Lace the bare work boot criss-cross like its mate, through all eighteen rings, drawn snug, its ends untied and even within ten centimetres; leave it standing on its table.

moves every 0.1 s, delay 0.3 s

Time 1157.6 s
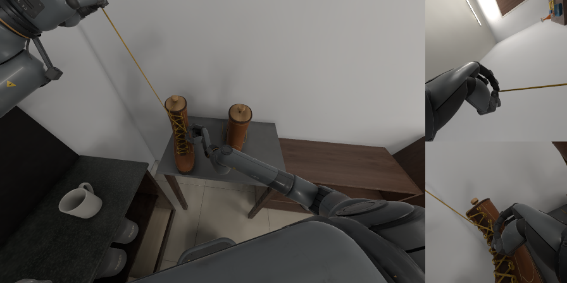C550 R471618363405508530528479594000t517540608i524551610m506544566r487542558e585610281 L440509359549500587423548543000t517460607i524450609m506455566r487458558e375554252

hold
hold
hold
R500497499500503500500 L501498500500501500500
R500493498501506500500 L501497500
R500488497501511500500 L501496500
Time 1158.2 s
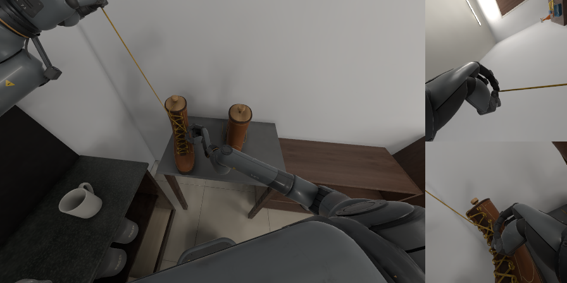C549 R471618363405508530528479594000t517540608i524551609m506544566r487542558e585610281 L440509359549500587423548542000t517460607i524450609m506455566r487458558e375554252

R500485497501515501500t500502499 L501496500
R499483498502517501500t501503498r500500501 L500495499500500501500
R498482498502517501500 L500493499
R496482500502517501500t501504498 L500489499
R494483502502517501500 L500488499
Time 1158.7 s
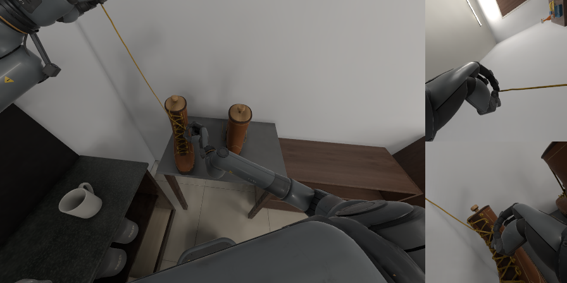C549 R471613362412508547544478587000t517539608i524551609m506544566r487542558e582613279 L440508359549500587424548543000t517460607i524450609m506455566r487458558e376553253

R491484503502518501500r500500499 L500488498499500501500
R489486504502518500500 L500490498
R487489503502517500500t500501499i500498498m500500502r500499501 L500488498
R485492502503516501500t500497499i500505499m500500506r500499505e460500508 L500487498
R486494500503514501500t500493500i501509499m500499508r500498508e467496513 L501489498
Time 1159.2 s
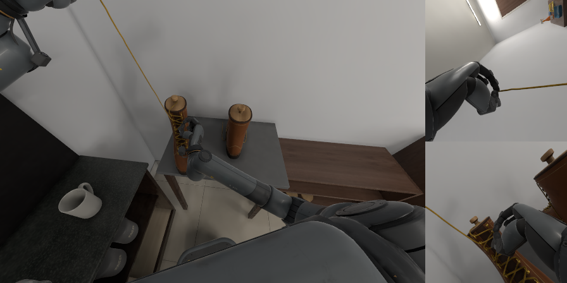C550 R469606365432506573570476568000t517539608i524551609m506544566r487542559e566620276 L440502359549502587423547543000t517460607i524450609m506455566r487458558e376550254

R489496499502510501500i501508500m500500507e476495512 L501494498
R493499498501506500500t500495500e487496509
R499500497t500498500e498496508 L500498500
R504500493r500500501e507497507 L501496501
R508499488e511500501 L501491500500500501500
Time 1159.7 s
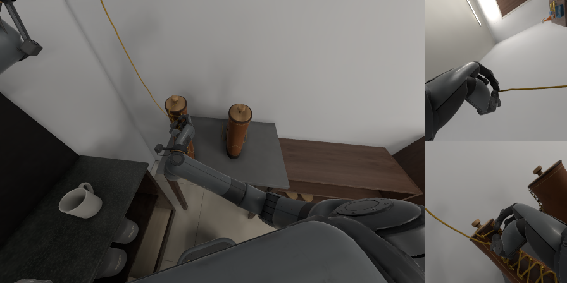C549 R463604367451503587584474548001t517533608i525559609m506543574r487540566e548620280 L441498359549502587423547543000t517460607i524450609m506455566r487458558e377547255

R514499483e516503493 L501485499499500501500
R519499481e518507484 L500480499
R521500483e519507482 L501483499500500501500
R520500487 L501487500500500501500
R514500492 L500493500
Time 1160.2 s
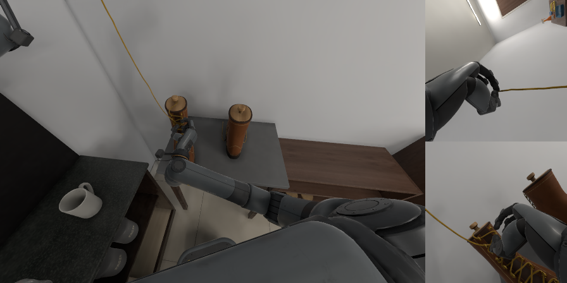C549 R468604361452503588584474547003t517532608i525560609m506544575r487540567e552619281 L440493359549503587423547542000t517460607i524450609m506455566r487458558e377544256

R508500496
L499499500
hold
hold
hold
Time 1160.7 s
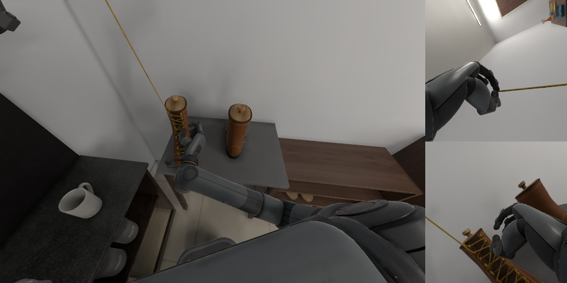C549 R475604355452504588584474547003t517532608i525560609m506544575r487540567e560621275 L441488359550504587422546542000t517460607i524450609m506455566r487458558e378540257

hold
hold
hold
L500498500
L500497500
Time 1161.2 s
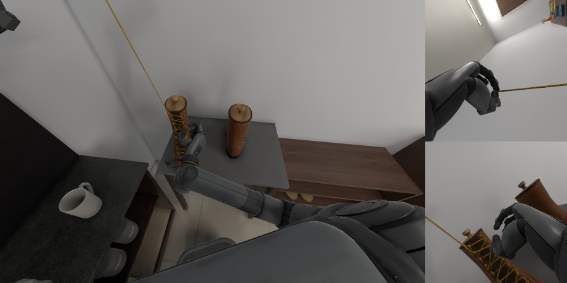C549 R475604355452503588584474547003t517532608i525560609m506544575r487540567e560621275 L441488359550503587422546542000t517460607i524450609m506455566r487458558e378540257

L500496499
L500496499
L500495499
L500495499
L500500499
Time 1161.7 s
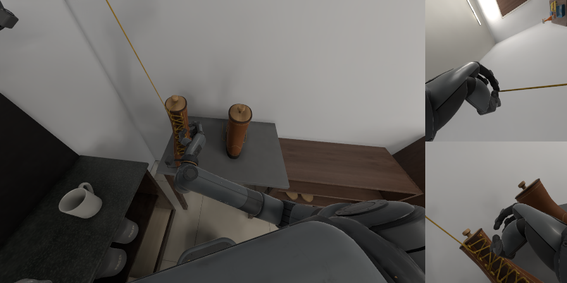C549 R475604355452503588584474547003t517532608i525560609m506544575r487540567e560621275 L440487359550504587422547542000t517460607i524450609m506455566r487458558e378540257

hold
hold
hold
hold
hold
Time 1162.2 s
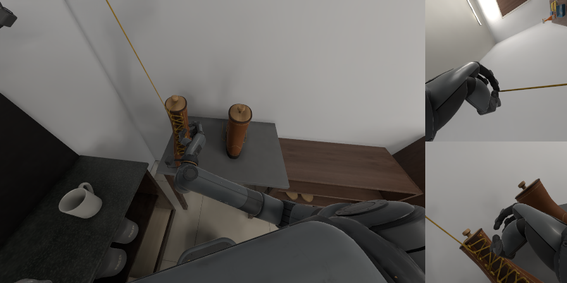C549 R475603355452503588584474547003t517532608i525560609m506544575r487540567e560621275 L440487359549503587422547542000t517460607i524450609m506455566r487458558e378540258

R498497500501498501500 L496507499499500501500
R496494501502495501500 L490515498
R492489503503491502500 L482526497498500502500
R489485504503487503500 L477536497497500503500
R487483504504485504500 L477543497497500504500
R487482505504485504500 L483546499497501504500
R487483505503485504500 L495548503497501504500
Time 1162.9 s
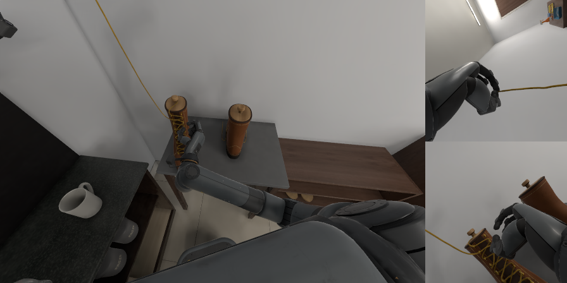C549 R473601356446500584581474552003t517532608i525560609m506544575r487540567e562620276 L436493359549506587421546542000t517460607i524450609m506455566r487458558e377542255

R487482505503484504500 L506549507497500504500
R487482506503484504500 L513550509497500504500
R487482506502485503500 L516549509497500504500
R486482506501485503500 L516544508497500503500
R486481505501485504500 L515539507498500503500e502511505
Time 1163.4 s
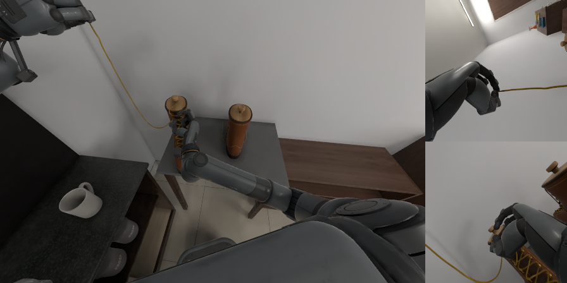C549 R465591358425490565565476572003t517532608i525560609m506544575r487540567e568616283 L430519359549514586418542540000t517460607i524450609m506455566r487458558e374549249

R487482505501485503500 L513532506e502509504
R487483505501485503500 L512525505
R489486505500488502500 L510518504
R492489504500491501500 L507513503
R495494502500495501500 L504507501
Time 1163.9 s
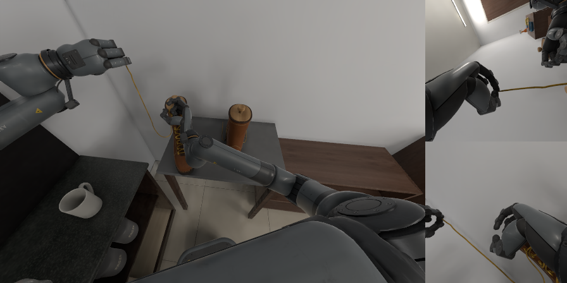C549 R456581361411482541544478587003t517532608i525560609m506544575r487540567e570610292 L438542364548519586416539538000t517460607i524450609m506455566r487458558e375557251

R498498500
R500499499500499500500 L501500500
R500499499
L500500500
hold
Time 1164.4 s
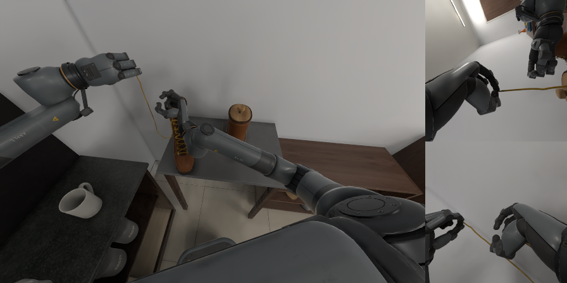C549 R452576362406479528533479592003t517532608i525560609m506544575r487540567e571606297 L442548365548520586416539538000t517460607i524450609m506455566r487458558e376560252

hold
hold
R495499501
R489498502
R482496503
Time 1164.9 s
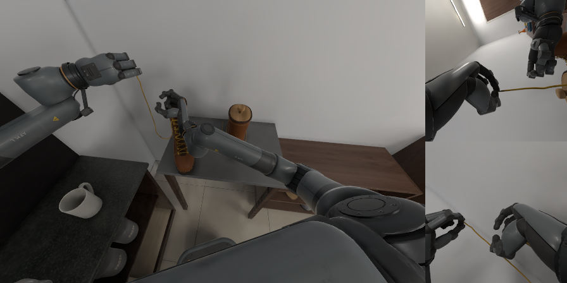C549 R452576362406480528532479592003t517532608i525560609m506544575r487540567e571606298 L442548365548520586416539538000t517460607i524450609m506455566r487458558e376560252

R478495504
R479495504
R482495504
R487497503
R492498502
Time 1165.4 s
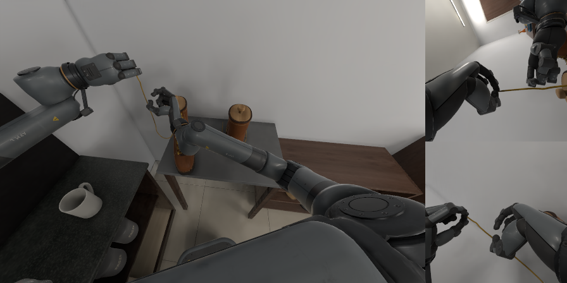C549 R444574364406479527532479592003t517532608i525560609m506544575r487540567e564605301 L442548365548520586416539538000t517460607i524450609m506455566r487458558e376560252

hold
R499499500500501500500
hold
hold
hold
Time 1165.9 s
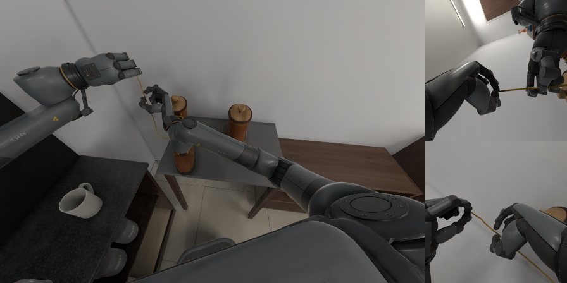C549 R439573365406480528532479592003t517532608i525560609m506544575r487540567e558604303 L442548365548520586416539538000t517460607i524450609m506455566r487458558e376560252

Rt500503500i500497500
Rt500505500i499495500
Rt500505500i500495500
Rt500504500i499494500
Rt500503500i499494500
Rt500503500i500494499
Rt500504500i500494498
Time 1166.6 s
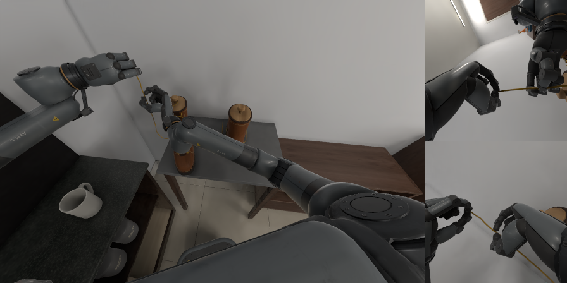C549 R439573365406480529533479592000t517537608i525556609m506544575r487540567e558605303 L442548365548520586416539538000t517460607i524450609m506455566r487458558e376560252

Rt500505500
Rt500500499i500498499
Rt501503498i500496497m500500499r500500499
Rt501505497i500494496m500500497r500500497
hold
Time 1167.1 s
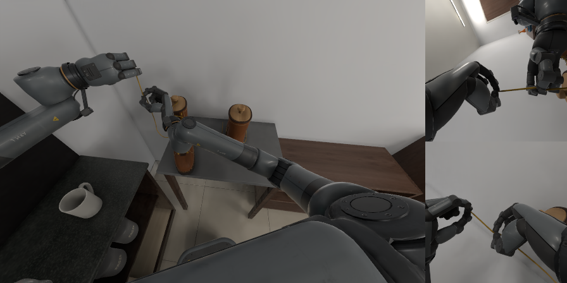C549 R439573365406480528533479592000t517539609i524551610m506544575r487540567e558604303 L442548365548520586416539538000t517460607i524450609m506455566r487458558e376560252

Rm500500497r500500497
R500499500t500504498m500500497r500500497
R500498500m500500497r500500497
R501498500m500500497r500500497
R501498500m500500497r500500497
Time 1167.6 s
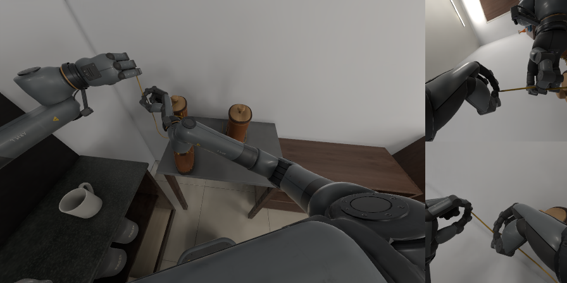C549 R439572365406480528533479592000t518539608i524550609m506544571r487540563e558604303 L442548365548520586416539538000t517460607i524450609m506455566r487458558e376560252

R500498500m500500497r500501498
Rm500500497
Rr500501499
Rr500501499
Rr500501499 L500500499
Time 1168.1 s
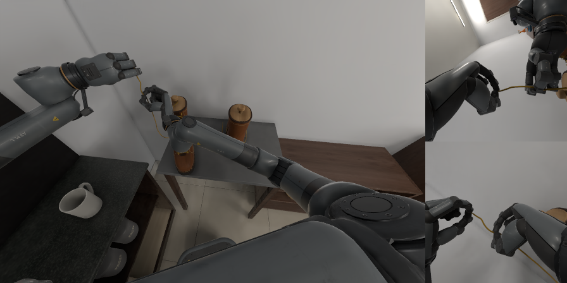C549 R439571365406480528533479592000t517539608i524550609m506544567r487541559e558604303 L442548365548520586416539538000t517460607i524450609m506455566r487458558e376560252

L498501496502500499500
R500499499 L496502492505500497500i500503498
R500497499 L493503487509500495500t501499499i500500499m500501502r500501502
R500495500 L491504484511500494500t501504500i501494500m500501505r500501505
R500495500 L492504486509500495500t500508500i501490500m500500506r500500507
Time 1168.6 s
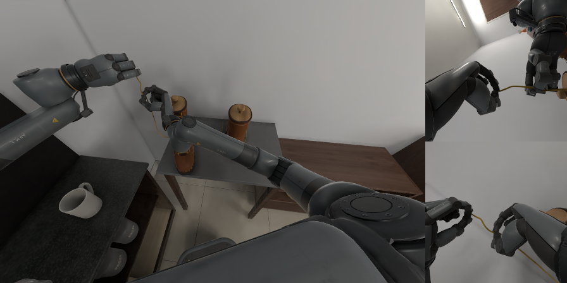C549 R439572365406480528533479592000t517539608i524550609m506544565r487542558e557604303 L441548364548517586417539539000t517460607i524450609m506455566r487458558e376561251

R500496500 L495503490507500496500i501491500m500500506r500500506
R501497500 L497501494t500506500i501493500m500500505r500501505
R501498501 L498500496t500502500i500498500
R501498501502498499500 L496499492r500501501
R500498501505496497500 L493500488498500500500
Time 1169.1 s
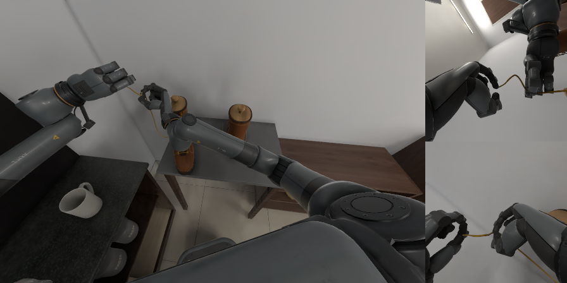C549 R439569365406480528533479592000t517539608i524550609m506544565r487542558e558603304 L437550357549500587420540545002t517467607i525440609m506456572r487459565e375570244

R500497502509494496500 L494506489493500500500
R501497503511492495500 L497512494489500501500
R502497504513490494500 L501520502485499501500
R502496505514490494500 L504524508483499501500
R501495505514490494500 L506524510482499501500
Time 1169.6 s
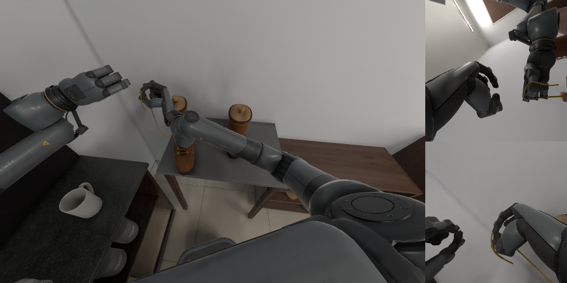C549 R439568366404482520525468592000t517539608i524550609m506544565r487542558e560601306 L435551353549506587420543542004t517468607i525439609m506456575r487460567e374569239

R501494505515490494500 L505523510483498501500
R500494504515489493500 L504517508487498501500
R501497505514490493500e462532472 L503511505492499501500
R502498506513491493500e462521480 L501505502496500500500
R502497504514490494500 L500501500
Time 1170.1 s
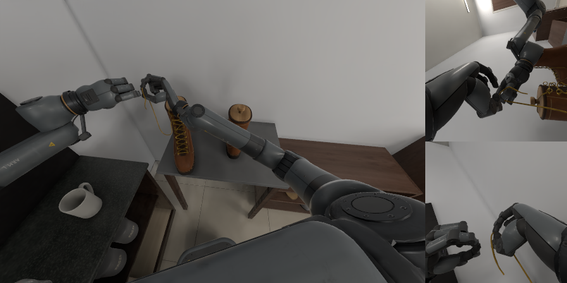C549 R439565367400491497502443582000t517539608i524550609m506544565r487542558e562600306 L437565357546533582418552525004t517468607i525439609m506456575r487460567e373564240

R501495504515489494500
R501494503515489494500
R501494503513490494500
R500495503511492495500
R500496502508494496500
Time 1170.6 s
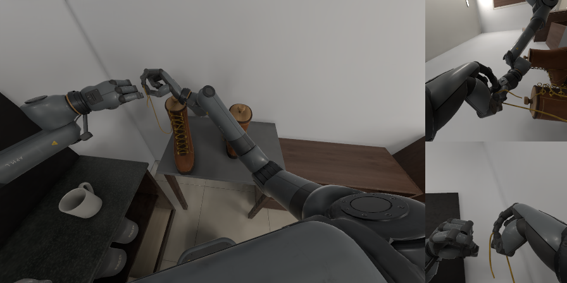C549 R440563369403507477480424562000t517539608i524550609m506544565r487542558e545607301 L437566358546537581418553522004t517468607i525439609m506456575r487460567e373562242

R500498501504497498500
R501499500502499499500
hold
hold
hold
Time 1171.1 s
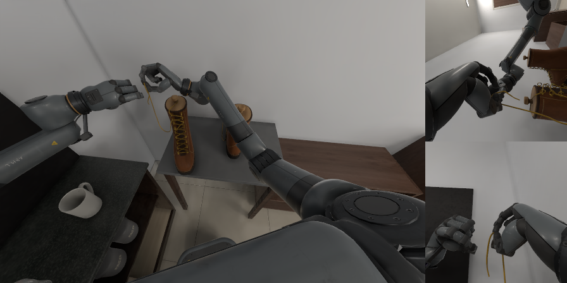C549 R440562370407518469468418547000t517539608i524550609m506544565r487542558e542600308 L437566358546537581418553522004t517468607i525439609m506456575r487460567e373562242

hold
hold
hold
hold
hold
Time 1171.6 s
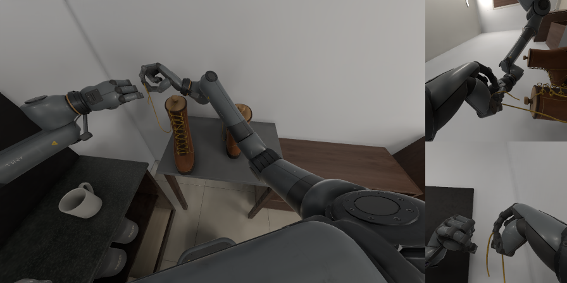C549 R440562370407518469468418547000t517539608i524550609m506544565r487542558e542599308 L437566358546537581418553522004t517468607i525439609m506456575r487460567e373562242

hold
hold
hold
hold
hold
